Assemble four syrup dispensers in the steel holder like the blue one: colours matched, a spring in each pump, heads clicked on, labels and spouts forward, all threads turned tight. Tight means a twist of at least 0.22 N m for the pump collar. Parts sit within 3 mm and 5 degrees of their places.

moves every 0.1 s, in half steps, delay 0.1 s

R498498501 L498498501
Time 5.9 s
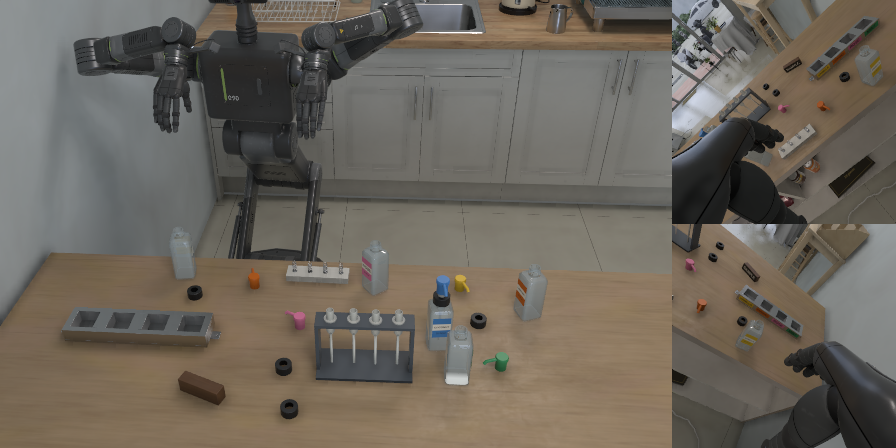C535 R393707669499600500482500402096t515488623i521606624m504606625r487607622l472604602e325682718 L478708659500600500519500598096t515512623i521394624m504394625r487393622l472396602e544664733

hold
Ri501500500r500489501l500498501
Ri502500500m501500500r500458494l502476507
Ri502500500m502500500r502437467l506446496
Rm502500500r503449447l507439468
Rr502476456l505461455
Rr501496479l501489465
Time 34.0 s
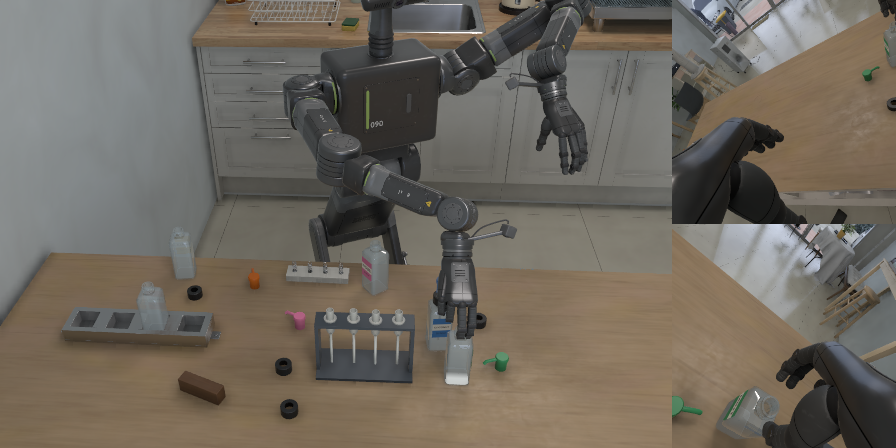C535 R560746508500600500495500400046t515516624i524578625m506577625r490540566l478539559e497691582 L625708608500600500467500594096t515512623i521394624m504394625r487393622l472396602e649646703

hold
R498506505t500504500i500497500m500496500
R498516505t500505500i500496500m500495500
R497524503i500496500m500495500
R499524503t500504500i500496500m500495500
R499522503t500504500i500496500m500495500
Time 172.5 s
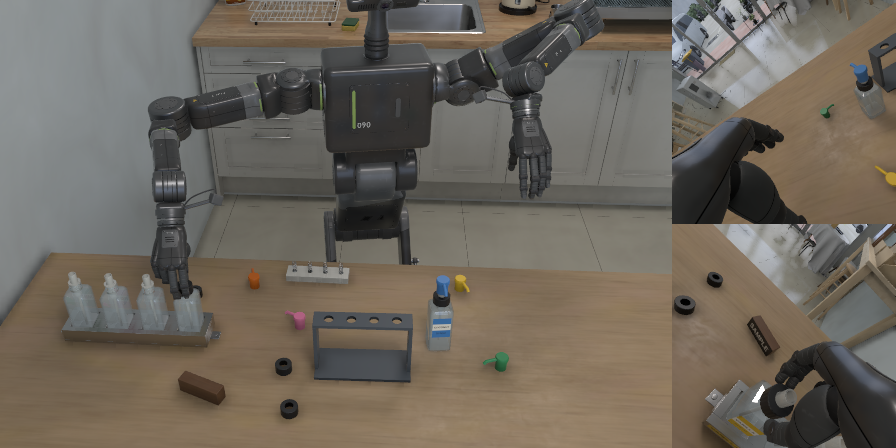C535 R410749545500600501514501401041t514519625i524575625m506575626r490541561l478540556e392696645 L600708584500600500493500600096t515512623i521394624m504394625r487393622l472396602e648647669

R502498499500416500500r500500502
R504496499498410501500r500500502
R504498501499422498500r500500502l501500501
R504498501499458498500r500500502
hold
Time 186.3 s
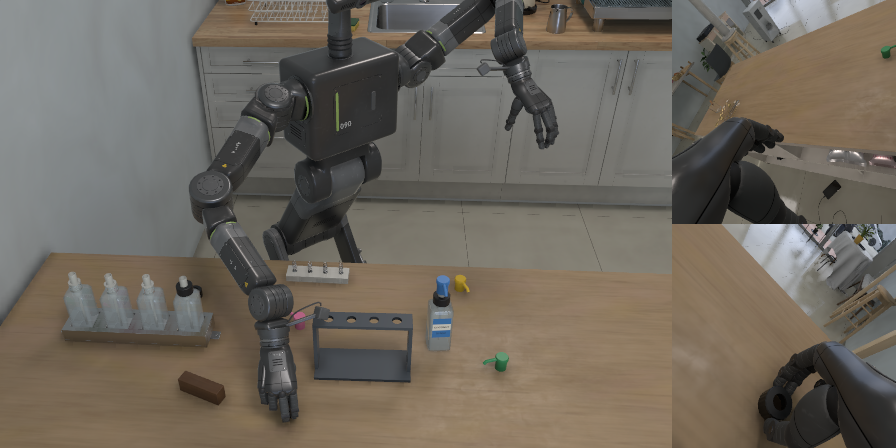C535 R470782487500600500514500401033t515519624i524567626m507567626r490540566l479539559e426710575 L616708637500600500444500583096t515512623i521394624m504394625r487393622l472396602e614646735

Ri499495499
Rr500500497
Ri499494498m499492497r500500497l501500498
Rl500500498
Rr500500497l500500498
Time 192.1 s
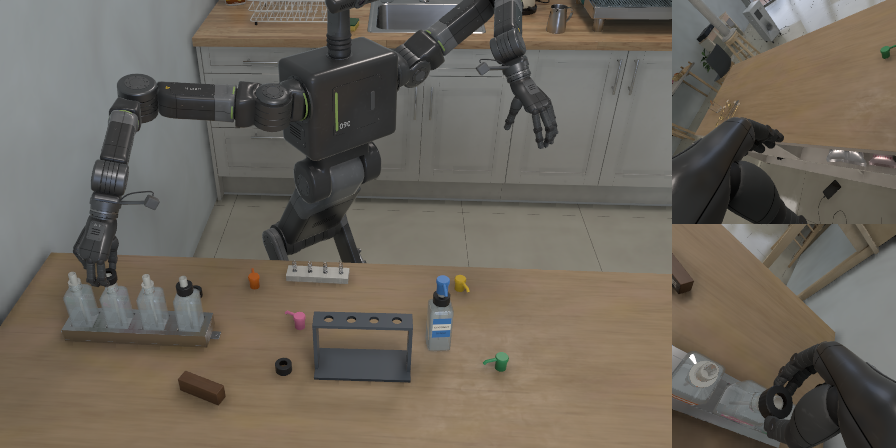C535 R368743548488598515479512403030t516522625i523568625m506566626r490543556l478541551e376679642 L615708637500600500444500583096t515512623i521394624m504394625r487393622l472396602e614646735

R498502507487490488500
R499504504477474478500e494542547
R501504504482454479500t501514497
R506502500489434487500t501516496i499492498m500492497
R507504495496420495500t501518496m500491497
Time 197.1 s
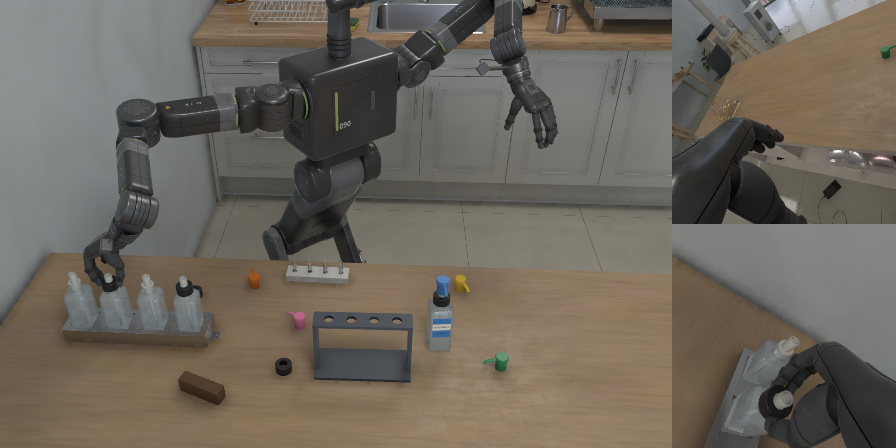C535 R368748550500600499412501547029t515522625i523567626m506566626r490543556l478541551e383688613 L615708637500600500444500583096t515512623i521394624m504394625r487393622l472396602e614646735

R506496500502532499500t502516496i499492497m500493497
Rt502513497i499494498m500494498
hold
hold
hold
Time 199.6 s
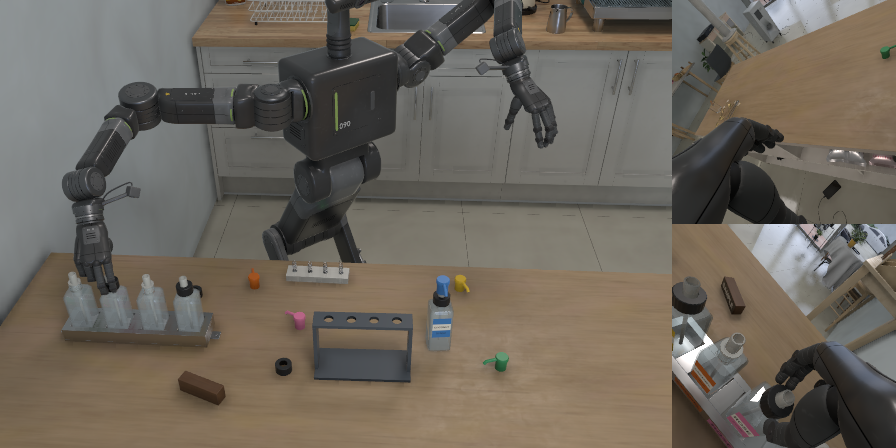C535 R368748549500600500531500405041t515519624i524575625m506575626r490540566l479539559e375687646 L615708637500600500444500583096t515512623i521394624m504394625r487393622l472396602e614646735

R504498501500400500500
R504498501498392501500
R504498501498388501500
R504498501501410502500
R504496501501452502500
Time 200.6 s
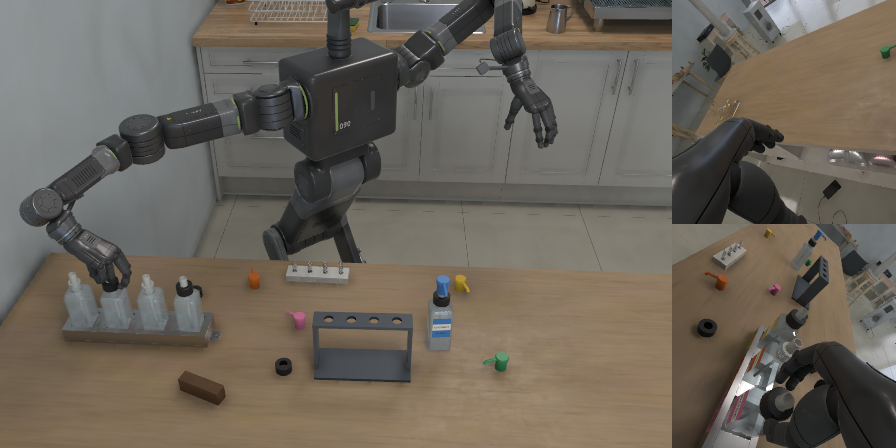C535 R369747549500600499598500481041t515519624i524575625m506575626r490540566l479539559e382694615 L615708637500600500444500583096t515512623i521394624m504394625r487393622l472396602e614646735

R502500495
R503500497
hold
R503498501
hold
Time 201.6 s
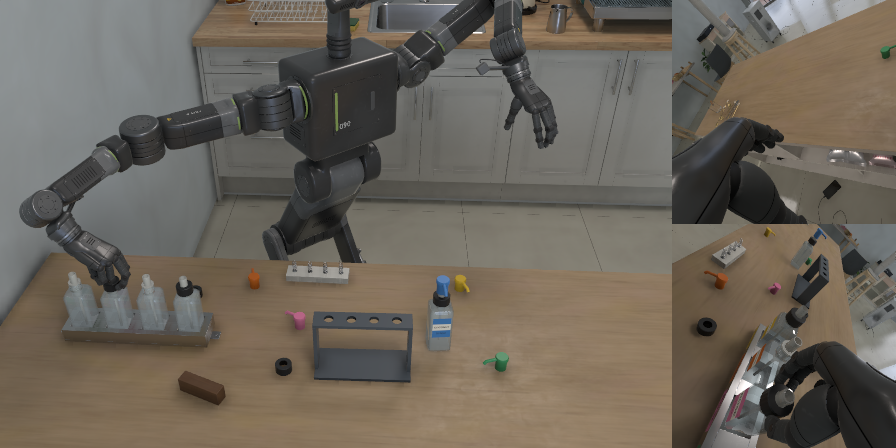C535 R369748548500600500598500480033t515523625i524571625m506570625r490540566l479539559e382694615 L615708637500600500444500583096t515512623i521394624m504394625r487393622l472396602e614646735

Rt500499500i500501500m500496500
R503498501500508500500t500507499i500499500m500499500
R504498501500542500500t501515497i499496499m500498499r500500497l500500498
R502498499501582502500t501518496i499493499m500496498
R501498502501606502500t502513497i499494499r500500497l501500497
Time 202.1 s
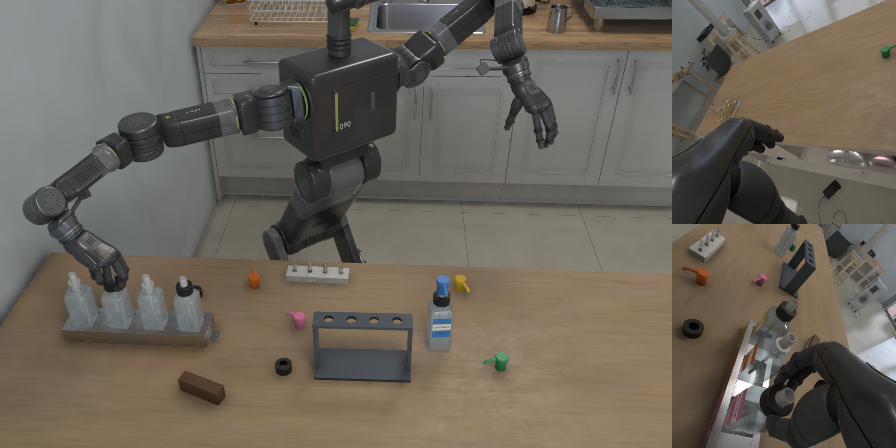C535 R368748548500600500592500460030t514525624i524570625m506569625r490540564l479539558e380694620 L615708637500600500444500583096t515512623i521394624m504394625r487393622l472396602e614646735

R501498502500608500500t503513497i499493499m500493498r500500497
R502496499497582499500t503515496i499492498m500492497r500500497l501501498
R505496496497548499500t503516496r500500497l500500498
R505498496500532500500r500500497l500500498
R502498499500528500500l500500498
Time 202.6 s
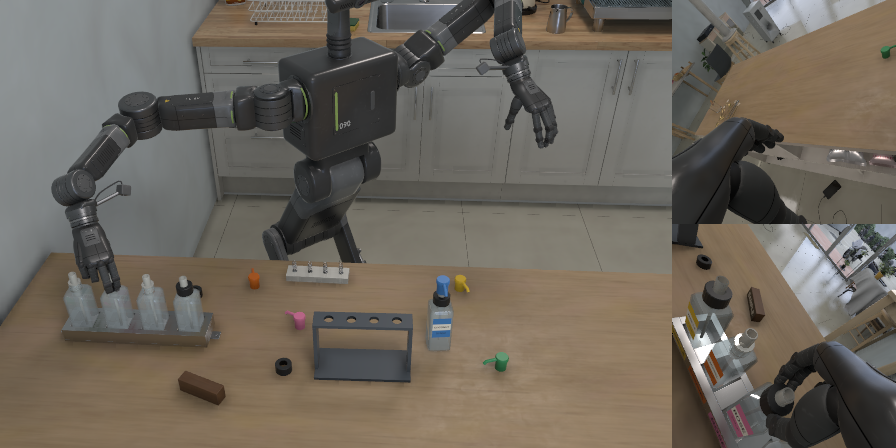C535 R368748548500600500543500410029t515525624i524570625m506568625r490540560l479540555e375691642 L615708637500600500444500583096t515512623i521394624m504394625r487393622l472396602e614646735

R502498499500526500500r500501497l500501498
R503496501500528500500
R503496501501528502500
R502498499501530502500r499501499l500501499
R502498499501540502500
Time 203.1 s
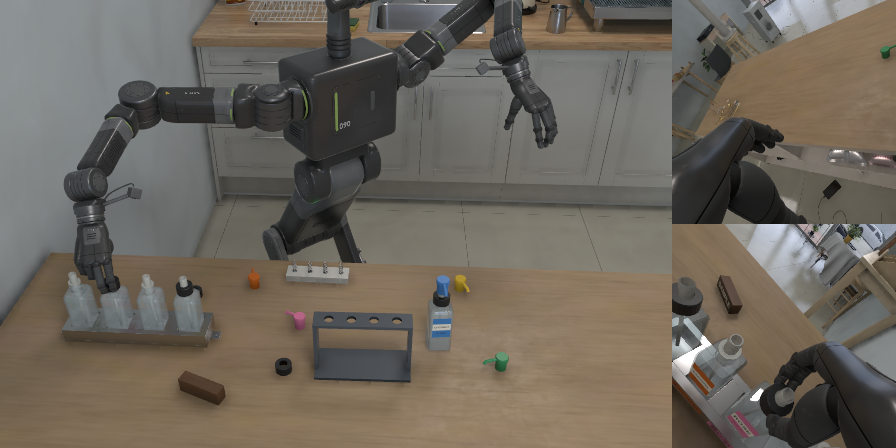C535 R368748549500600500518500402029t515525624i524570625m506568625r490541557l479541552e375686646 L615708637500600500444500583096t515512623i521394624m504394625r487393622l472396602e614646735

R502498499500552500500
R502496499500558500500r500502499l500501499
R503496501500558500500e515434482
R504498501500560500500e511460483
R504498499498562501500
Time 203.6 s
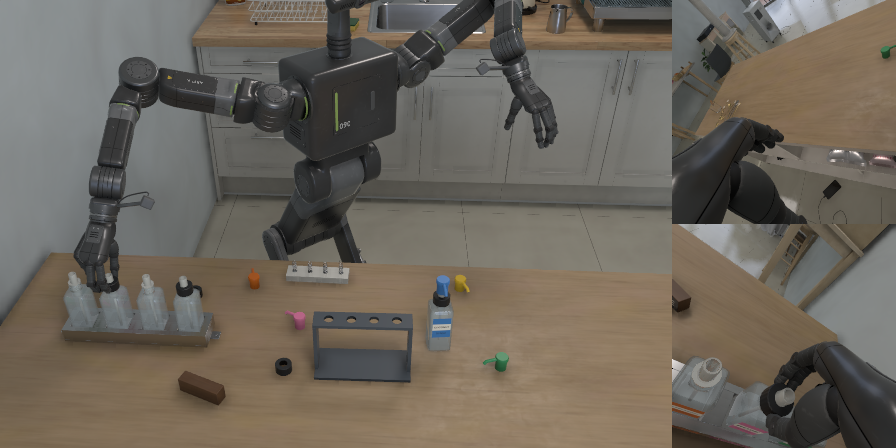C535 R368748549500600501471501404029t515525624i524570625m506568625r490543556l478542551e377670645 L615708637500600500444500583096t515512623i521394624m504394625r487393622l472396602e614646735

R501498497498562501500
R501498497500574500500
R502498499500592500500e501516455
R504496499500604500500
R504496499501610502500
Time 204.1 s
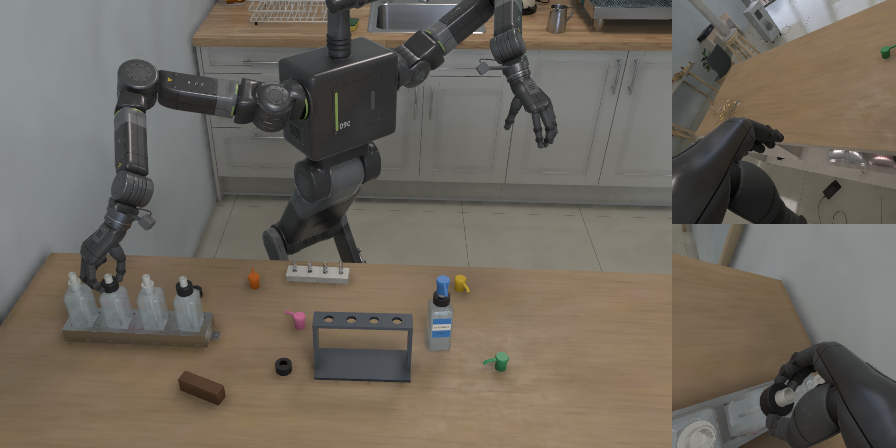C535 R368748549501600500412500453029t515525624i524570625m506568625r490543556l478542551e379670634 L615708637500600500444500583096t515512623i521394624m504394625r487393622l472396602e614646735

R503498501501612502500
R504500501500614500500
R504498501502612499500
R505498502502610499500
R505500502502586499500
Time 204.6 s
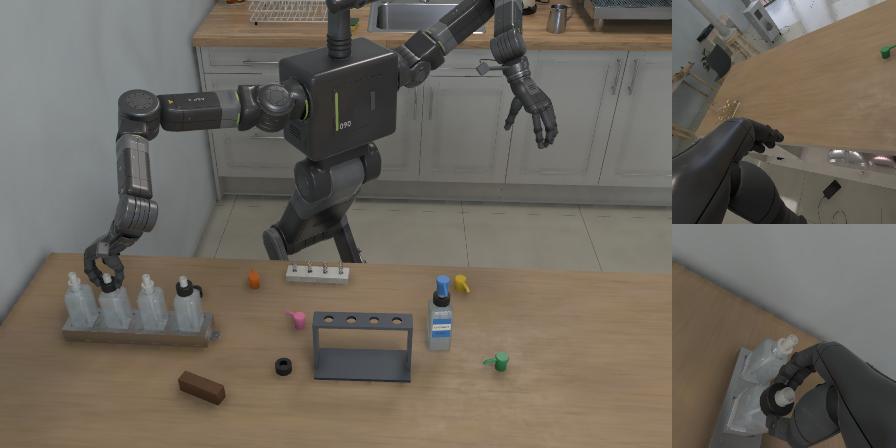C535 R368748549500600499414500551029t515525624i524570625m506568625r490543556l478542551e384681612 L615708637500600500444500583096t515512623i521394624m504394625r487393622l472396602e614646735

R507500502502542499500
Rt504516496
R503496501
hold
hold
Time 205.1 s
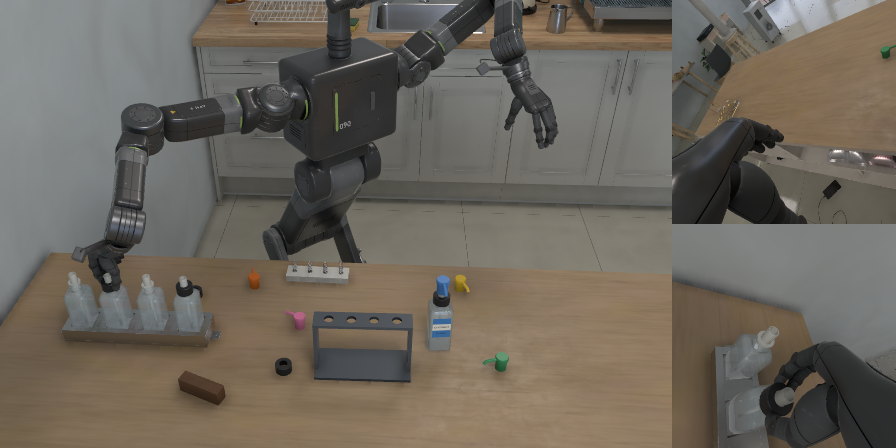C535 R368748549500600500425500566029t516525624i524570625m506568625r490543556l478542551e385684609 L615708637500600500444500583096t515512623i521394624m504394625r487393622l472396602e614646735

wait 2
R502496499
hold
R503496501
hold
Rt501516496
Rt501512497i499494498m500495498
Rt500504499i500498499m500498499
R502496499500492500500t500499500i500501500m500501500
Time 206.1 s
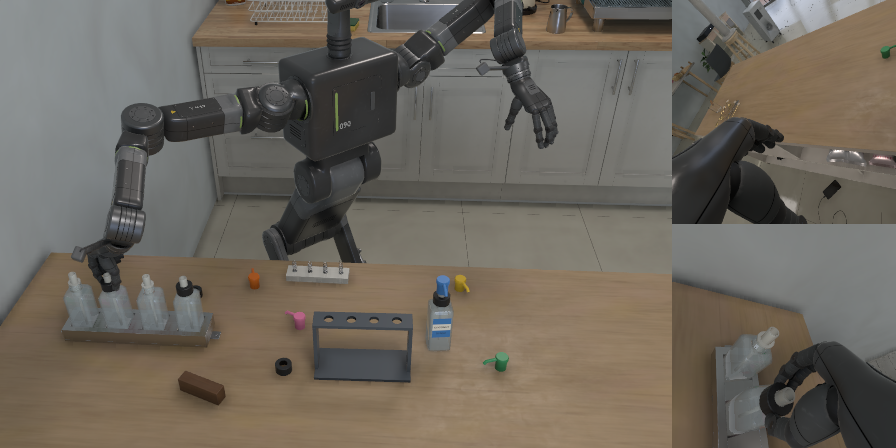C535 R368748549500600500425500566029t516525624i524570625m506568625r490543556l478542551e385684609 L615708637500600500444500583096t515512623i521394624m504394625r487393622l472396602e614646735

R502496499498452501500t500499500i500501500m500501500
R500496500498408501500t500498500i500502500m500502500e474464563
R501496502500386500500t500498500i500502500m500503500
R503496501500386500500t500497500i500503500m500504500
R503498501500384500500i500502500
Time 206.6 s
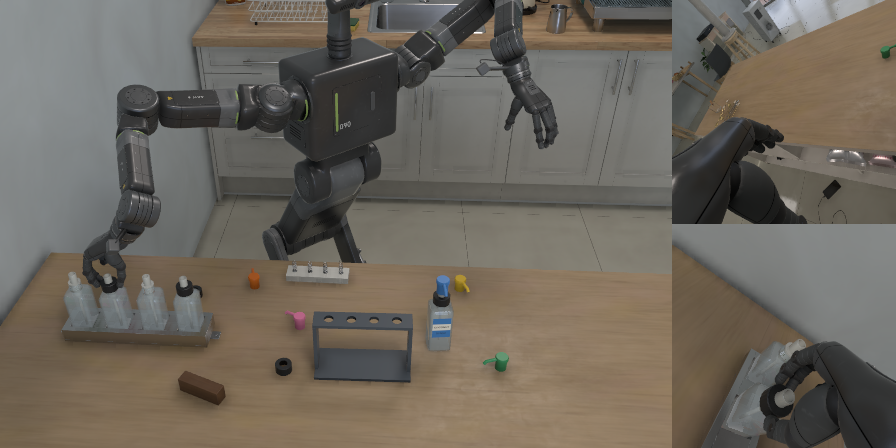C535 R368748549500600500400500505035t516522624i524573625m506571625r490543556l478542551e381677620 L615708637500600500444500583096t515512623i521394624m504394625r487393622l472396602e614647735

R502498499500386500500i500501500
R501498497500388500500
R503498497499392498500t500499500r500499502l500499501
R503498497499412498500t499499500m500501500r500498506l501498505
R501496497497432499500r500499504l501497505
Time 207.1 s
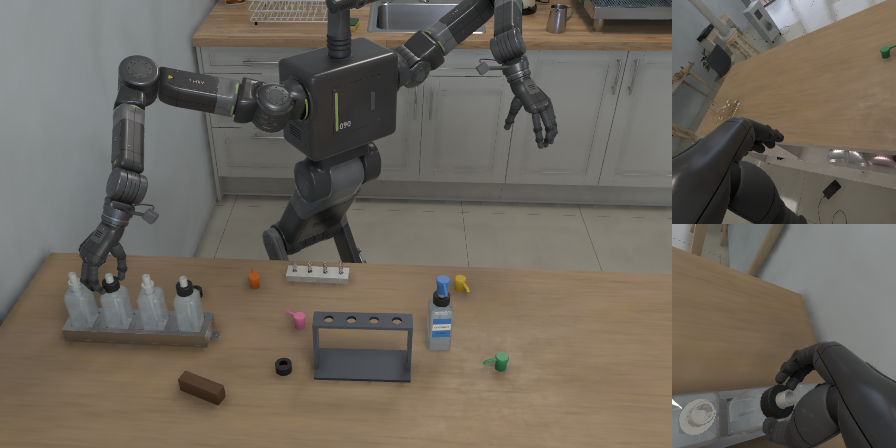C535 R368748549500600501443501418040t516519624i524575625m506574625r490543557l478542551e379667640 L615708637500600500444500583096t515512623i521394624m504394625r487393622l472396602e614646735

R501496497498442501500r500497504l500499504
R499496498498444501500r500498504l500500503e489532521
R501496497500444500500l500500503
R502498499500440500500
R504500501500436500500r500500502
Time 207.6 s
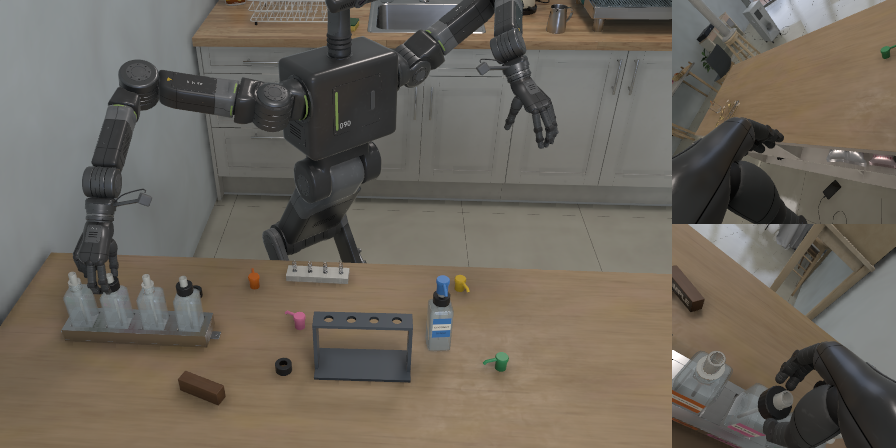C535 R368748549500600500493500400040t515519624i524575625m506575625r490540564l478540558e377672645 L615708637500600500444500583096t515512623i521394624m504394625r487393622l472396602e614646735

R506498498500434500500l501500501
R506498498500422500500r500501501
R504498499500410500500r500501501
R504500499500398500500
R504498501501388502500
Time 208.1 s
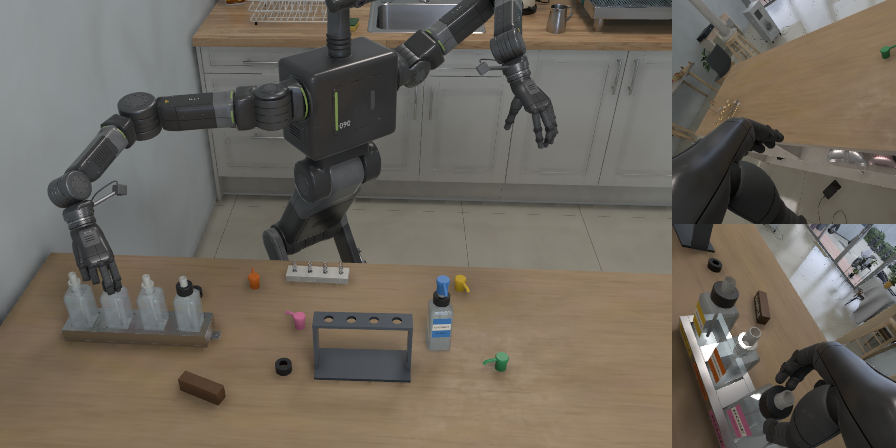C535 R368748548501600500567500425040t515519624i524575625m506575625r490540566l479540559e376693636 L615708637500600500444500583096t515512623i521394624m504394625r487393622l472396602e614646735

R504496501498408501500
R504496501500454500500
Rl500499500
hold
hold
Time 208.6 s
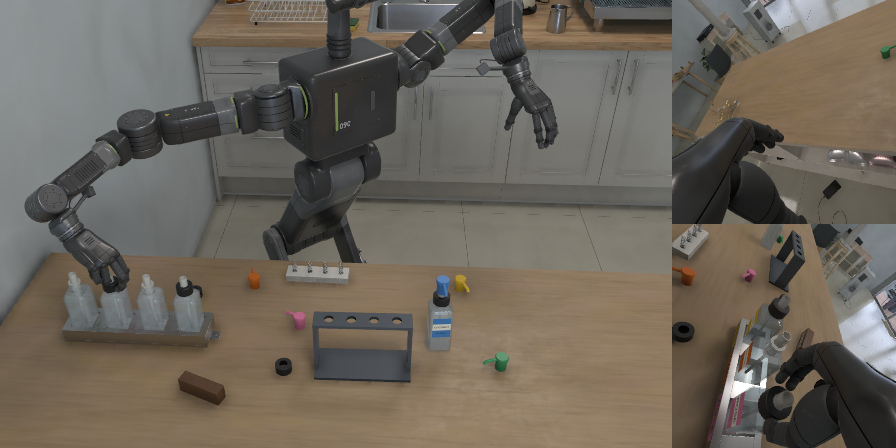C535 R369748549501600500591499459041t515519624i524575625m506575625r490540566l479539559e379694623 L615708637500600500444500583096t515512623i521394624m504394625r487393622l472396602e614646735

hold
R503500497
R503500497
R504500499
hold
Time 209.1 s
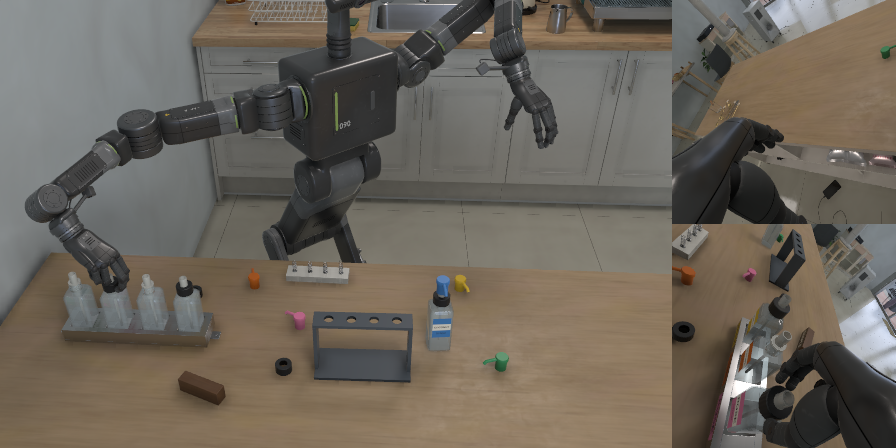C535 R368748548500600500591500458041t515519624i524575625m506575625r490540566l479539559e379694623 L615708637500600500444500583096t515512623i521394624m504394625r487393622l472396602e614646735

hold
hold
Rt500503500i500498500m500498500
Rt500505500i500496500m500496500
R502498499500502500500
Rt500505500i500496500m500496500
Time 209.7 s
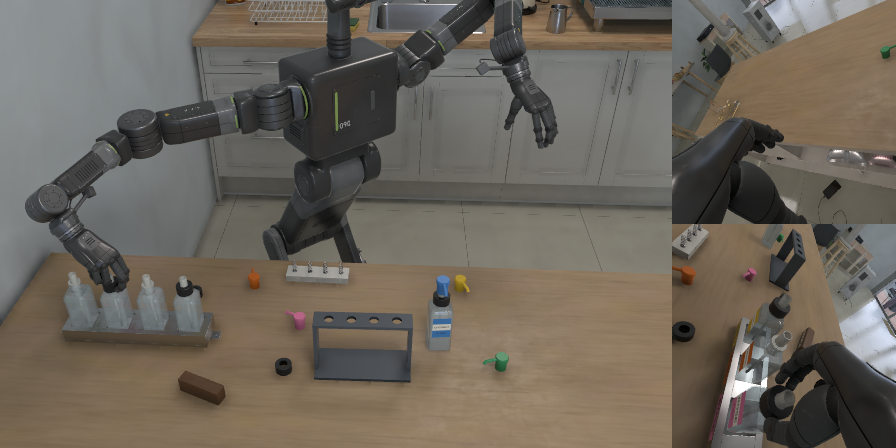C535 R368748548500600500591500458035t516522624i524572625m506572625r490540566l479539559e379694623 L615708637500600500444500583096t515512623i521394624m504394625r487393622l472396602e614646735

Rt499501500i500496500m500496500
R504498499500508500500t499499500i500501500m500496500
R504498499501546502500t500506499i499499500m500499500r500500499
R503498501501586502500t501515497i499496499m500497499r500500497l500501498
R501496504500604500500t502518496i499493499m500496498l501500497
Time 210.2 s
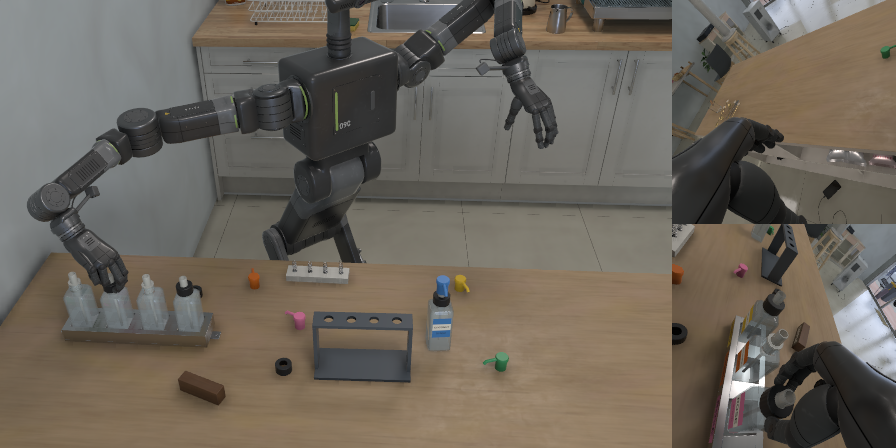C535 R369749548500600501584500446032t515522625i524571625m506568625r490540566l479539559e378694627 L615708637500600500444500583096t515512623i521394624m504394625r487393622l472396602e614646735

R501496502498602501500t503516496i499492498m500494497r500500497l501501497
R502496499498592501500i499491498m500493497r500500497l501501497
R503496497498578501500t504516496i499489498m500492498r500500497
R503496497500570500500t503511498i499492499m500495499r500500497l500500498
R501496497500564500500r500500497l500500498
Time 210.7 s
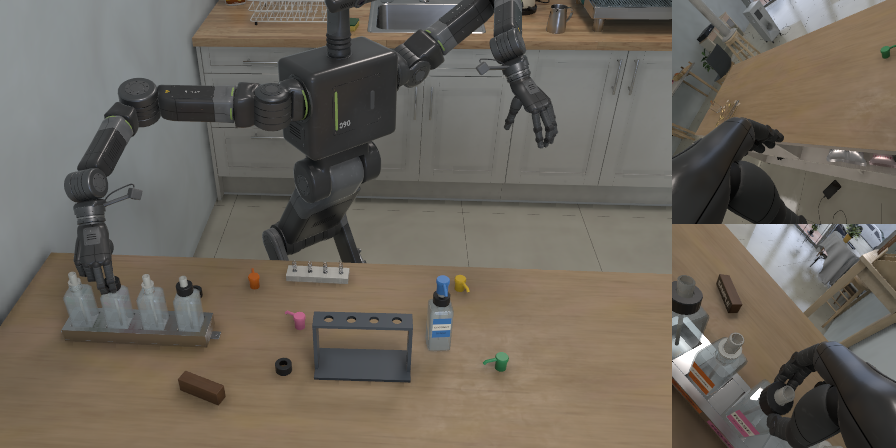C535 R368749549500600500514500401028t514526624i524571625m506568624r490540561l479540555e375682646 L615708637500600500444500583096t515512623i521394624m504394625r487393622l472396602e614646735

R502496499500562500500l500500498e519420482
R504498501500558500500t503512497i499493498r500501497l500501498e518440474
R504498501500558500500e510470481
R502498499500566500500
R501496497498578501500t504512497r499501499l500501499
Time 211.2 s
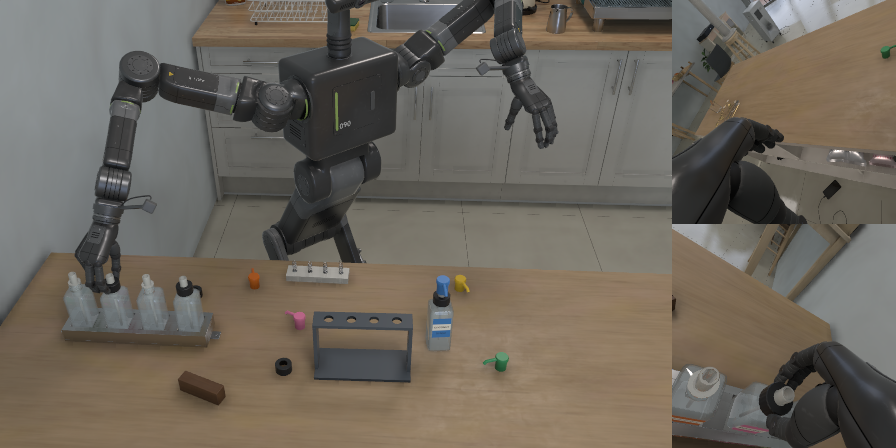C535 R368749549501600501455501411029t514525624i524570625m506568625r490541557l479541552e379665640 L615708637500600500444500583096t515512623i521394624m504394625r487393622l472396602e614646735

R502498499498586501500t504513497i499492498m499495498
R502498499498596501500t504515496i499491498m499494498r499501499e501524451
R502498499501606502500t503517496i499490498m500493498r500502499
R502498499501608502500
R503498501502610499500
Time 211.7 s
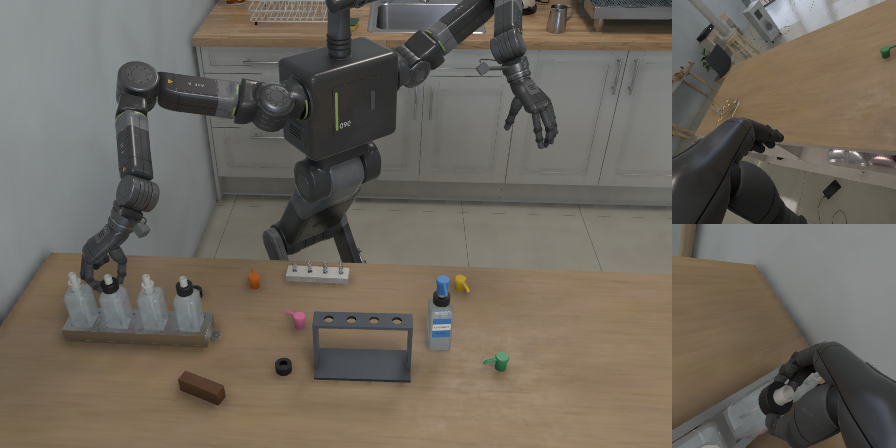C535 R368749549500600499403500475028t515526624i524570625m506568625r490543556l478542551e380671626 L615708637500600500444500583096t515512623i521394624m504394625r487393622l472396602e614646735

R504498501502610499500
R505498502502610499500
R505500502500608500500
R507500502500596500500
R506498500502556499500t503513497i498491498m499495498
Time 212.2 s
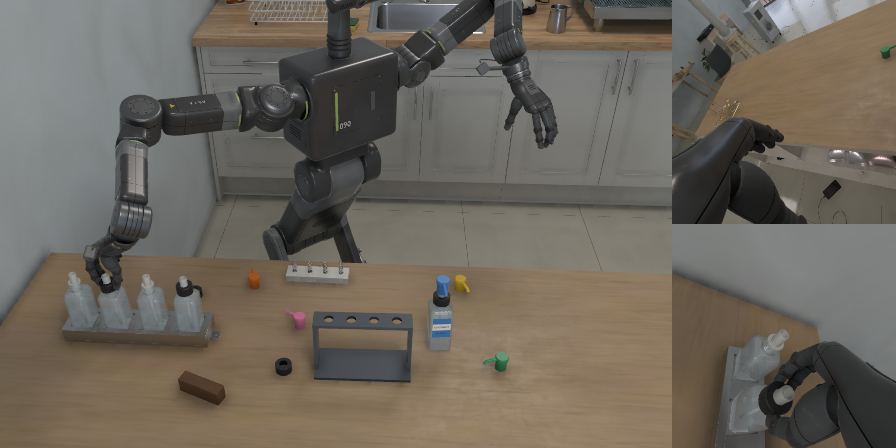C535 R368749549500600499420500560028t515526624i524570625m506568625r490543556l478542551e385681610 L615708637500600500444500583096t515512623i521394624m504394625r487393622l472396602e614646735

Rt503511497i498492498m499496498
R503496501500502500500
Rm500496499
hold
hold
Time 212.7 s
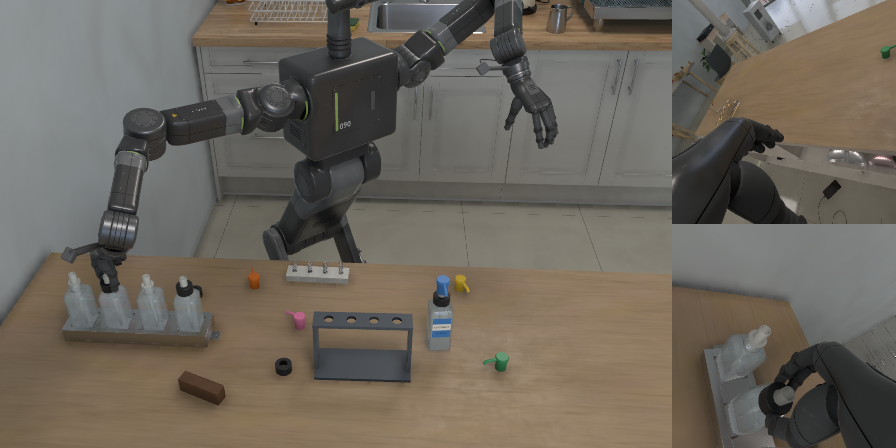C535 R369749549500600500437500578029t516525624i524570625m506567624r490543556l478542551e387685606 L615708637500600500444500583096t515512623i521394624m504394625r487393622l472396602e614646735

hold
R501496502
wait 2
Rt502511498i499493499m500497499
R503496501500490500500t501505499i500497499m500499499
R502496499500450500500t500499500i500501500m500501500
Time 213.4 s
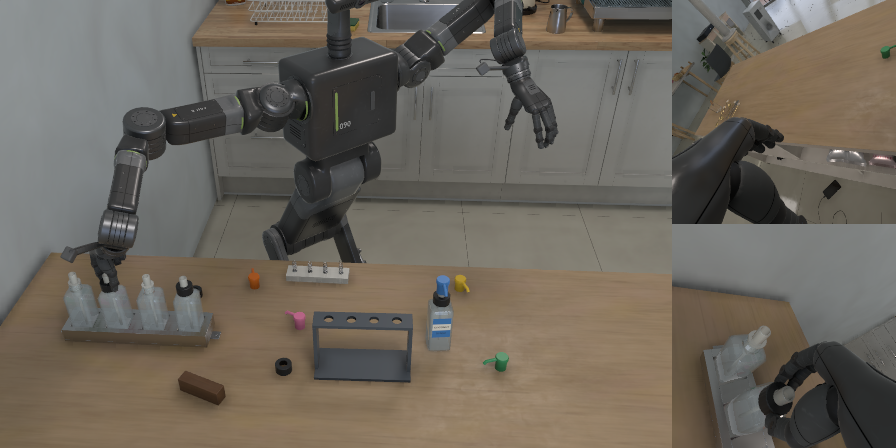C535 R368749549500600500437500577029t516525624i524571625m506567625r490543556l478542551e387685606 L615708637500600500444500583096t515512623i521394624m504394625r487393622l472396602e614646735

R500496500498408501500e474458556
R500496500498388501500t499498500i500501500m500502500
R503496501500384500500t499498500i500502500m500503500
R503498501500382500500t500497500i500503500m500504500
R502498499500382500500t500497500i500502500
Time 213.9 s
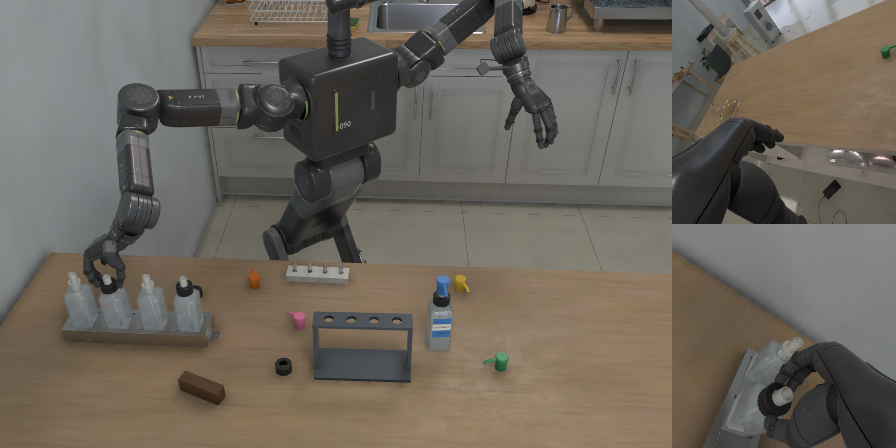C535 R368748549500600500401500511034t516522624i524573625m506570625r490543556l478542551e381674620 L615708637500600500444500583096t515512623i521394624m504394625r487393622l472396602e614646735

R501498497500382500500e488466585
R503498497500388500500
R503498497499410498500m500502500r500499502l500500502
R501496497499432498500t499499500r500498506l500499504e504480524
R501496497497444499500r500498504
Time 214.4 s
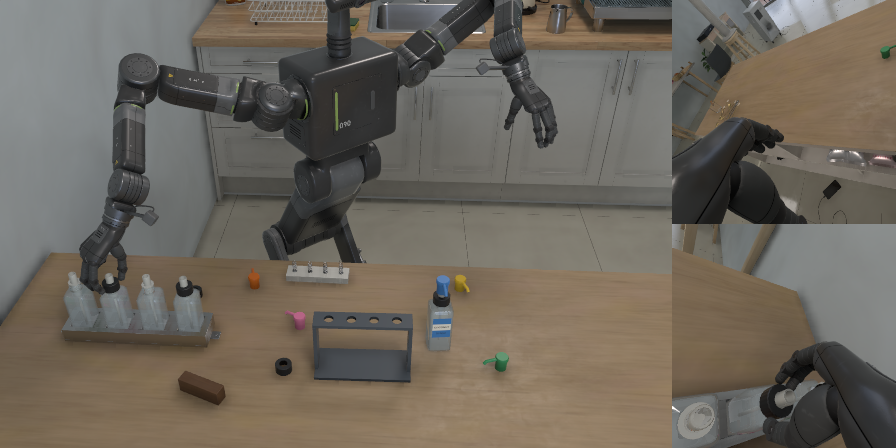C535 R368749549500600501443501418040t516519624i524575625m506574625r490543557l478542552e380664640 L615708637500600500444500583096t515512623i521394624m504394625r487393622l472396602e614646735

R501496497498446501500r500498506l501498505
R501496497498446501500r500499505
R502498499500446500500r500499505e479562531
R502498499500444500500r500500502l500500502
R504500499500444500500r500500501
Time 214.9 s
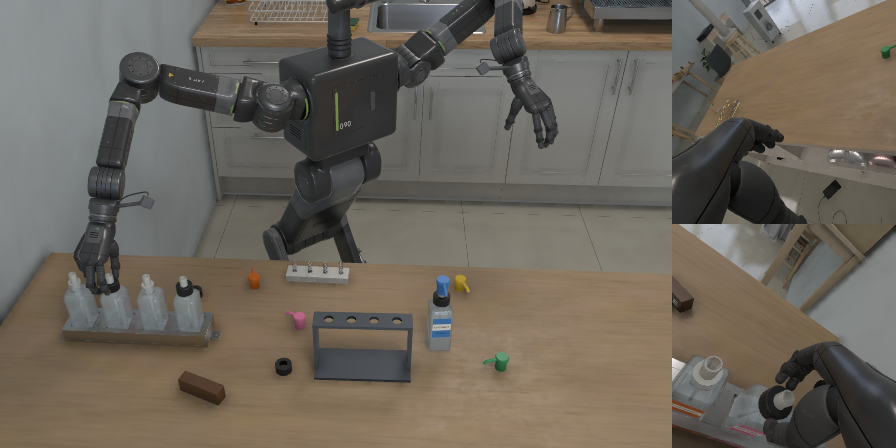C535 R368748549500600500483500401041t515519624i524575625m506574625r490540565l479540558e378669644 L615708637500600500444500583096t515512623i521394624m504394625r487393622l472396602e614646735

R506500498500438500500
R506498498500426500500
R506496498501418502500l501499501
R504498501501408502500
R504500501500394500500
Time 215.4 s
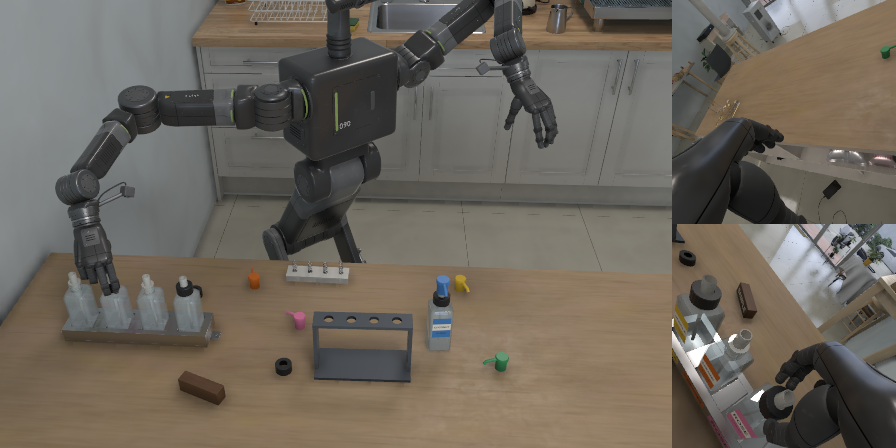C535 R368748548500600500544500410041t515519624i524575625m506574625r490540566l478539559e375689642 L615708637500600500444500583096t515512623i521394624m504394625r487393622l472396602e614646735

R504498499498412501500
R504496499500458500500
hold
hold
hold
